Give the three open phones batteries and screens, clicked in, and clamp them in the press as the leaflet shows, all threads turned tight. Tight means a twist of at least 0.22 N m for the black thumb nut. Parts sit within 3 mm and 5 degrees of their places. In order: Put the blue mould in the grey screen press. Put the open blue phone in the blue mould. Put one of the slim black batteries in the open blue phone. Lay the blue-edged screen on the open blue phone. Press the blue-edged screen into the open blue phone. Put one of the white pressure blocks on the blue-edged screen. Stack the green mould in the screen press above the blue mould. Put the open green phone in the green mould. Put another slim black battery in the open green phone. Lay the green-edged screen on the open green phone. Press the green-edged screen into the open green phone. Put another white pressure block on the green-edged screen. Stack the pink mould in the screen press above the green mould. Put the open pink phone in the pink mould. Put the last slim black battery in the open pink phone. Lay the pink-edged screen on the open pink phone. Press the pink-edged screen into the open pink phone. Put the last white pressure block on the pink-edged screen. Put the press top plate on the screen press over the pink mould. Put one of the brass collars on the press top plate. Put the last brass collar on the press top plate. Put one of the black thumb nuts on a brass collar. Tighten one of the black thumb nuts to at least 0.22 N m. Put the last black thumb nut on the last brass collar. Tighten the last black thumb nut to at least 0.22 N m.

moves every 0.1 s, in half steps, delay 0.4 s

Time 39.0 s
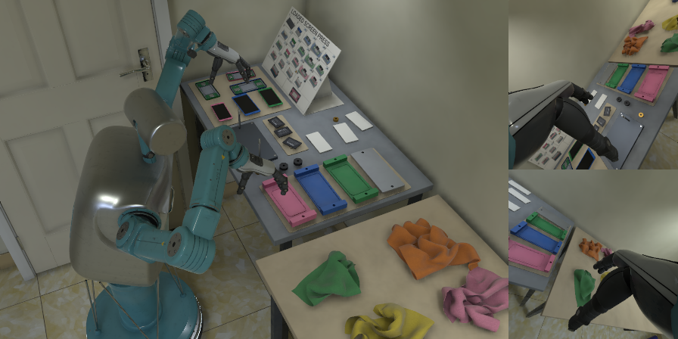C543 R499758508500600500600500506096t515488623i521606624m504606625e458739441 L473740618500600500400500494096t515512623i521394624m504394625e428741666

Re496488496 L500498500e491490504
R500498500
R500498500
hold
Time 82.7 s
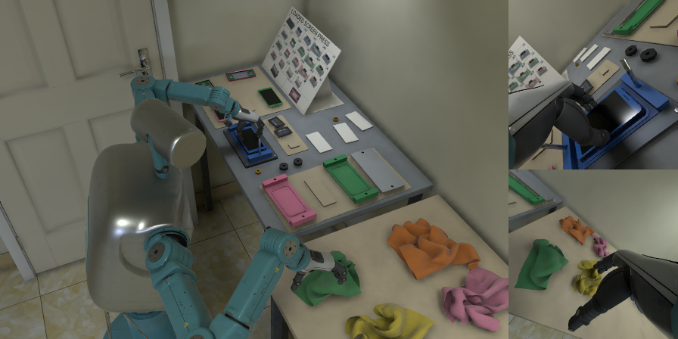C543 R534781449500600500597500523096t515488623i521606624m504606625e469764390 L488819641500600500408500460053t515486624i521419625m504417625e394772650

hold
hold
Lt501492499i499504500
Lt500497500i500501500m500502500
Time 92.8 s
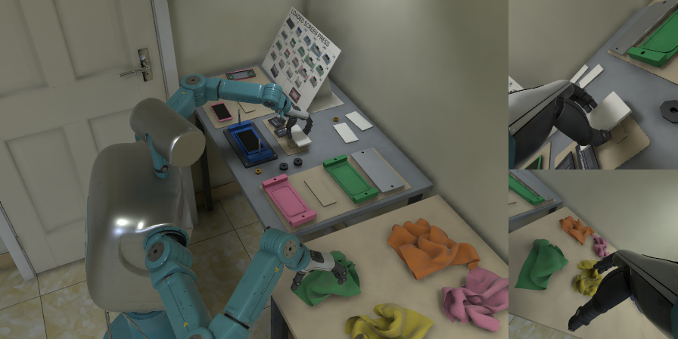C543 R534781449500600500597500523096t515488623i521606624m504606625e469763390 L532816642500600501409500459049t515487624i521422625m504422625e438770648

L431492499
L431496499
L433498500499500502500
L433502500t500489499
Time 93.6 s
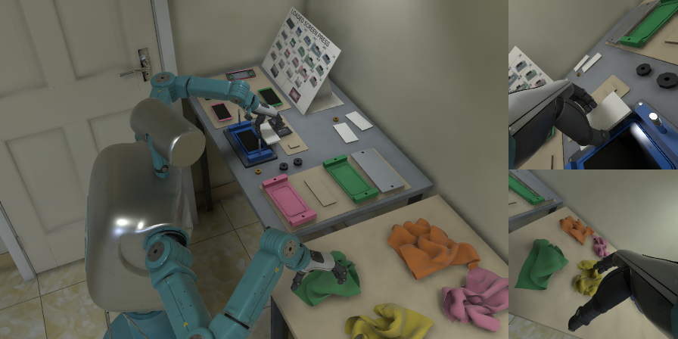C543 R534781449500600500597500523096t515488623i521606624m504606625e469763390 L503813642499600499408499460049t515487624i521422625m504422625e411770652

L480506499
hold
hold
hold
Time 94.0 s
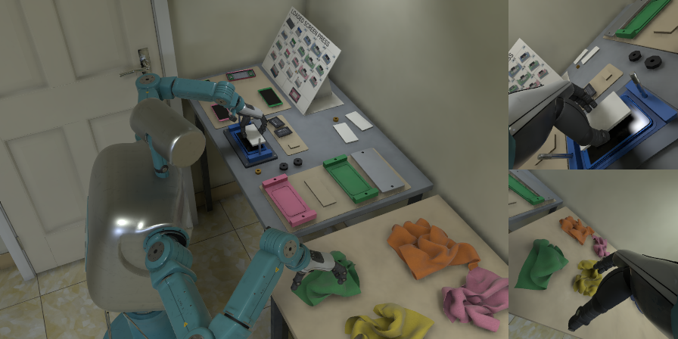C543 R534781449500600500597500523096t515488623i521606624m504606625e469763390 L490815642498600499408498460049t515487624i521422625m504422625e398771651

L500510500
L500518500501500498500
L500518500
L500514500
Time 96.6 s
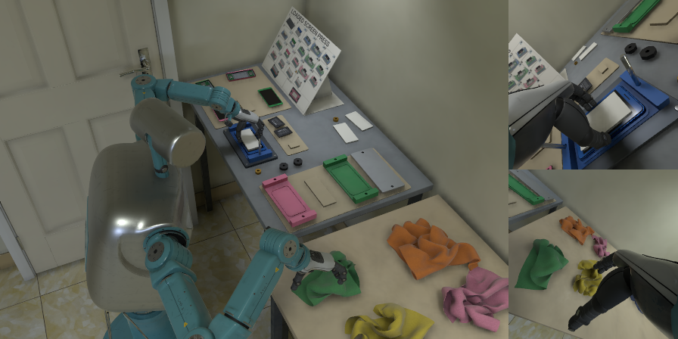C543 R534781449500600500597500523096t515488623i521606624m504606625e469763390 L487820641498600499408498460060t515491624i521417625m504416625e395771650

L500488500
hold
hold
L516486490t501503500i500497500m500497500
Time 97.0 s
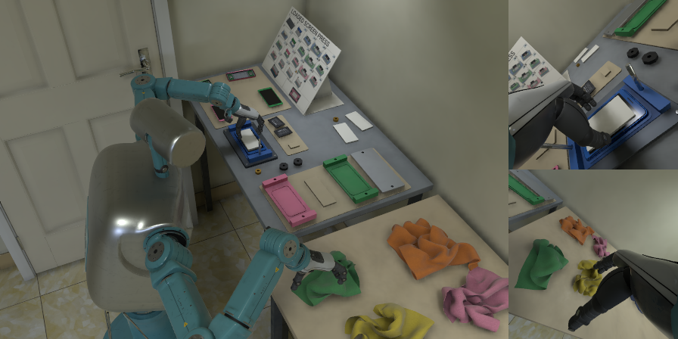C543 R534781449500600500597500523096t515488623i521606624m504606625e469763390 L488815642499600499408498460059t515491624i521417625m504416625e395771650

L535470479
L554456469m500497500
L563448462503498499500t500502500e585484509
L571446455e595476502
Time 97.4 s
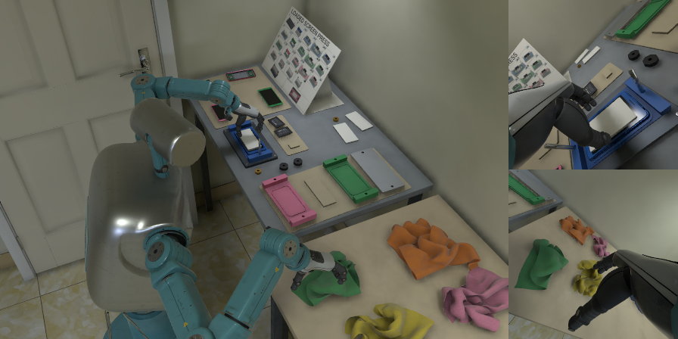C543 R534781449500600500597500523096t515488623i521606624m504606625e469763390 L488813641498600499408498460060t515491624i521416626m504416625e397771651

L577452453e596474496
L580472452e597480488
L583492450e597484481
L587510447e596486474
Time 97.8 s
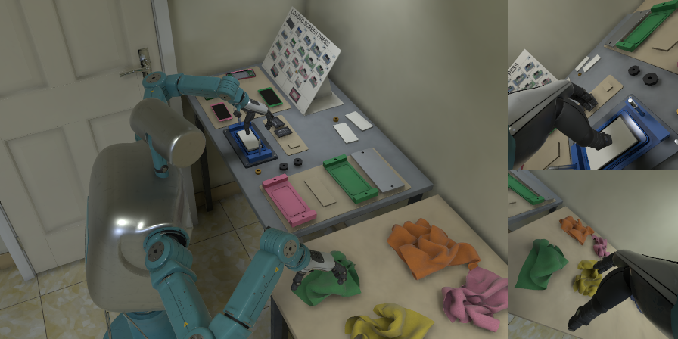C543 R534781449500600500597500523096t515488623i521606624m504606625e469763390 L498805636499600499409498460065t515493624i521413626m504413625e408769652

L592522445501498498500
L592528445
L592528445
L592526445
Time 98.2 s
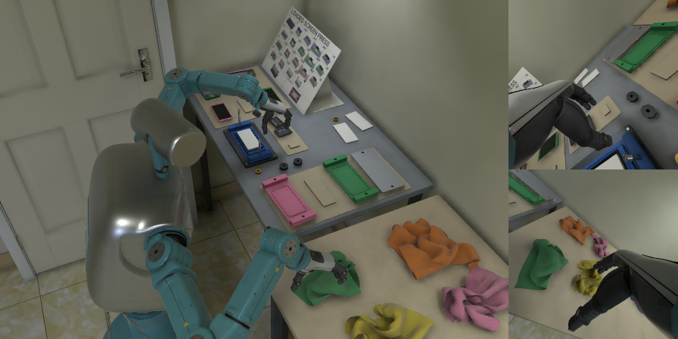C543 R534781449500600500597500523096t515488623i521606624m504606625e469764390 L514798626498600500409499459066t515494624i521413626m504412625e429764650

L592526445
L592528445499498497500
L592528445e576506428
L592526445
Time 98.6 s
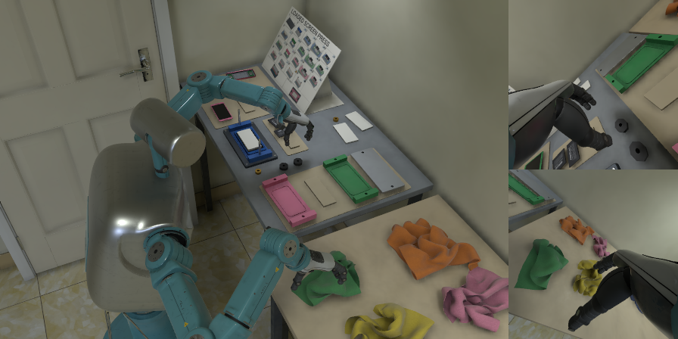C543 R534781449500600500597500523096t515488623i521606624m504606625e469763390 L534803614498600500409499458066t515494624i521413626m504412625e450764642

L591524447502500496500
L585524451
L576522455
L559518467
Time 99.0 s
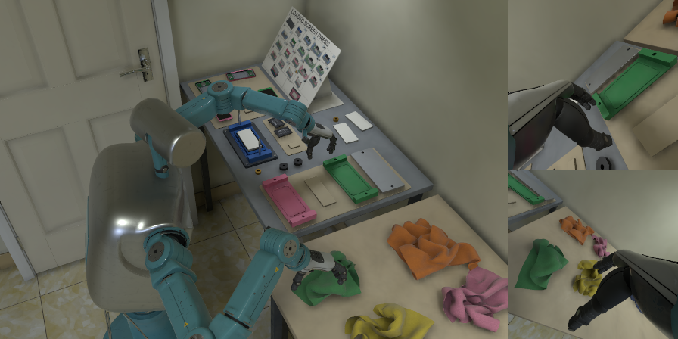C543 R534781449500600500597500523096t515488623i521606624m504606625e469764390 L553809602498600499410498457066t515494624i521413626m504412625e467765628

L542512478
L522506491
L508502497
L502500501
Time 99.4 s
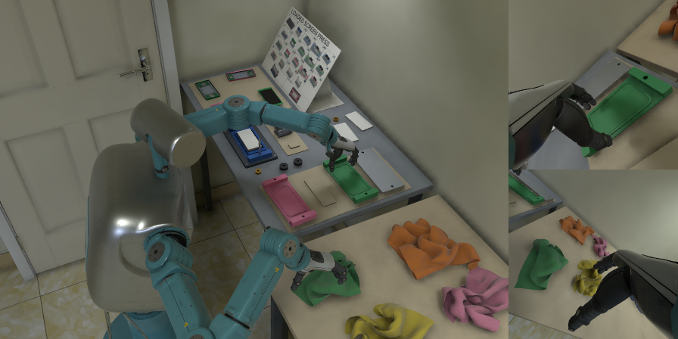C543 R534781449500600500597500523096t515488623i521606624m504606625e469764390 L571813591499600500410499457066t515494624i521413626m504412625e481768608

hold
L500502500
L500516500501498498500
L499532502
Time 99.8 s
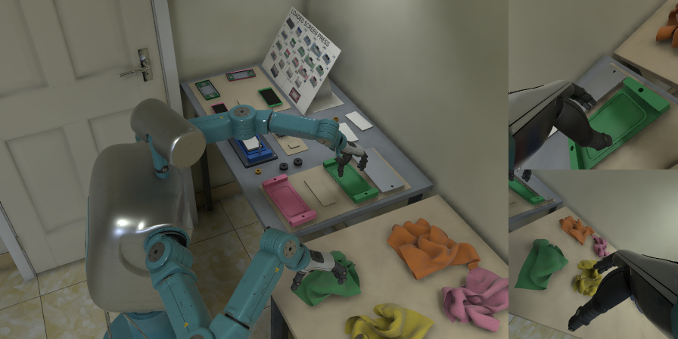C543 R534781449500600500597500523096t515488623i521606624m504606625e469764390 L577815588500600500410500457066t515494624i521413626m504412625e484769599

L499536502
L500530500
L498516499
hold
L500504500
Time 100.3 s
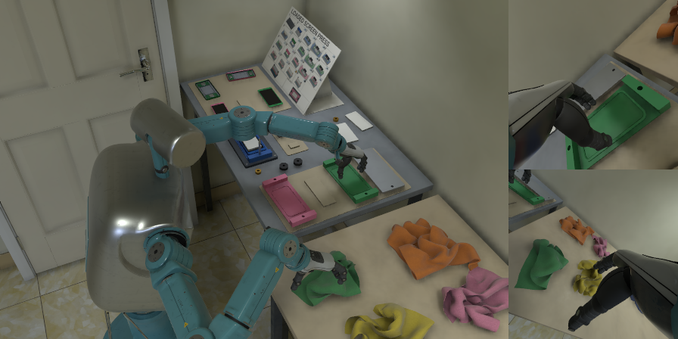C543 R534781449500600500597500523096t515488623i521606624m504606625e469764390 L577818588501600500410501457066t515494624i521413626m504412625e484771599

Li500500499
hold
Lt500497500i500501500m500503500
Lt500495500i500505500m500505500
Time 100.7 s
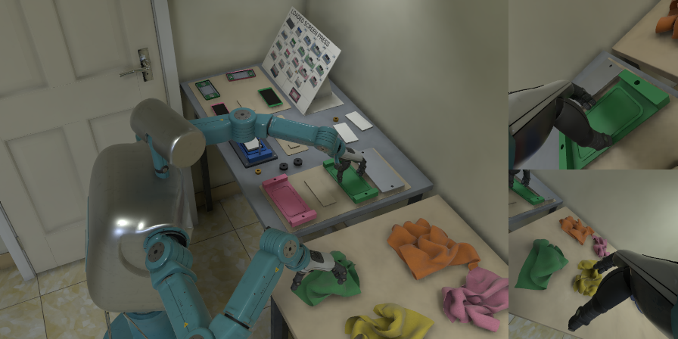C543 R534781449500600500597500523096t515488623i521606624m504606625e469764390 L577822588501600500410501457066t515494624i521413626m504412625e484773600

hold
Li500503500m500502500
Lt501488499i500506500m500504499
Lt501482498i500510499m500506499
Lt501481498i500511499m500507499
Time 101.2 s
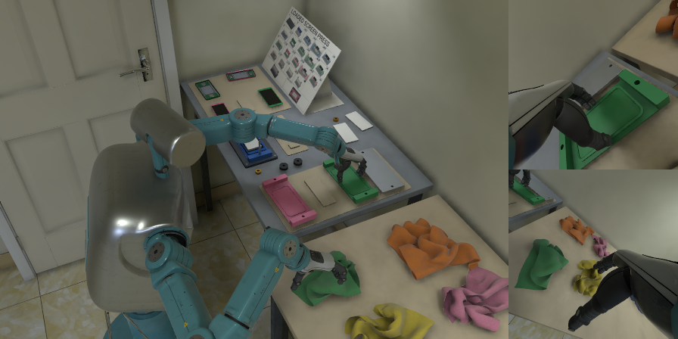C543 R534781449500600500597500523096t515488623i521606624m504606625e469764390 L577822588501600500410501457064t515493624i521414625m504413625e484773599

L500500500
L500496500t501483498i500510499m500506499
L500488500t501484499
L500480500i500509500
L500474500t501485499
L500474500t501486499i500508500
L500482500m500505499
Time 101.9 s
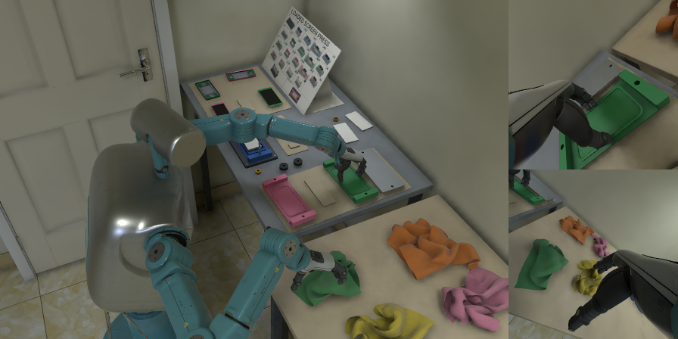C543 R534782449500600500597500523096t515488623i521606624m504606625e469764390 L577822588501600500410501456060t515491624i521417625m504414625e484773599

hold
hold
hold
L481492511e489488530
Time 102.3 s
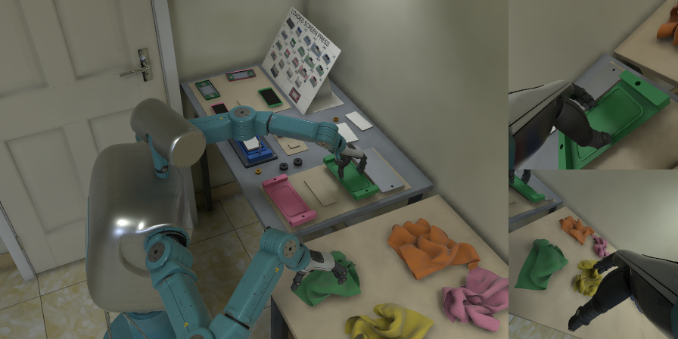C543 R534781449500600500597500523096t515488623i521606624m504606625e469764390 L577817588501600500410501457060t515491624i521417626m504414625e484771600

L462486523
L447480534
L443482534
L440480535
L440478535
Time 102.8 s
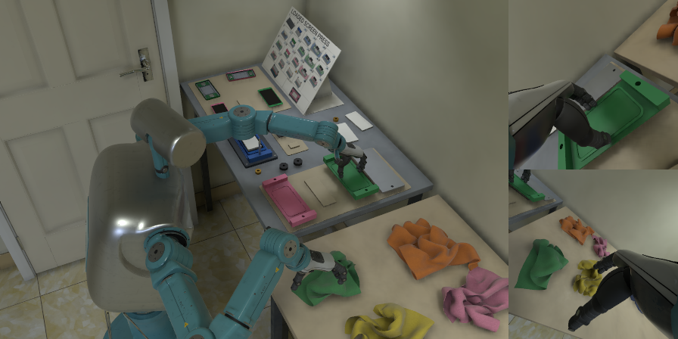C543 R534781449500600500597500523096t515488623i521606624m504606625e469763390 L574816590501600501410501457060t515491624i521417626m504414625e481769606

L440478535
L440478535e452486556
L440478535497502501500e448488555
L442478536e449488548
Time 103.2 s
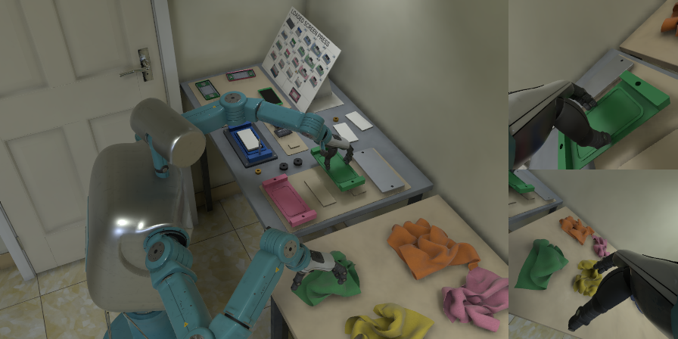C543 R534782449500600500597500523096t515488623i521606624m504606625e469764390 L562812597501600501410501457060t515491624i521417626m504414625e473767621

L442478536
L440480535
L440480535
L442478536
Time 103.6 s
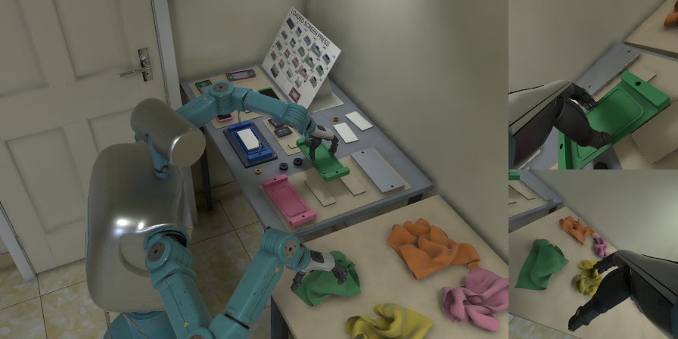C543 R534782449500600500597500523096t515488623i521606624m504606625e469764390 L551808603501600500410501457060t515491624i521417626m504414625e465765630

L442478536
L442480536
L442480536
L440478535
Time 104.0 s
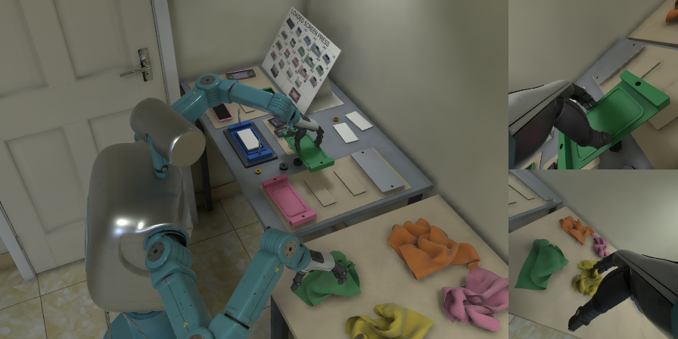C543 R534781449500600500597500523096t515488623i521606624m504606625e469763390 L537803612502600500410501457060t515491624i521417626m504414625e450764641

L441478533500502500500
L443480534
L442482536
L440482535497500501500
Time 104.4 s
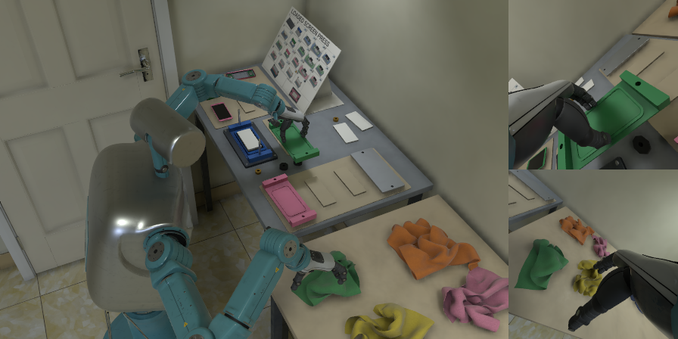C543 R534781449500600500597500523096t515488623i521606624m504606625e469763390 L526800619501600500410501457060t515491624i521417626m504414625e441764646

L440486535
L439492537
L439496537
L439498537
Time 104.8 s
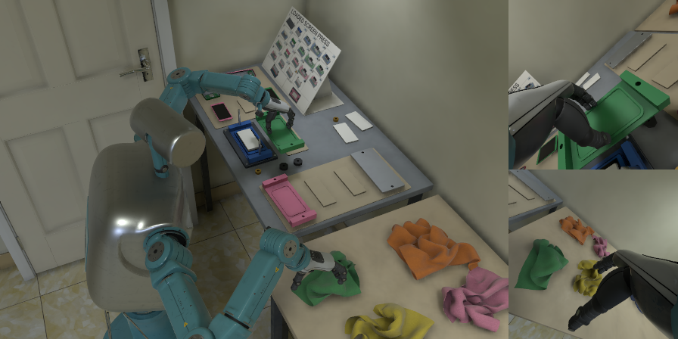C543 R534781449500600500597500523096t515488623i521606624m504606625e469763390 L512795627502600499409502458060t515491624i521417626m504414625e424765651

L439500537
L443502534500502500500
L456508525
L472514515
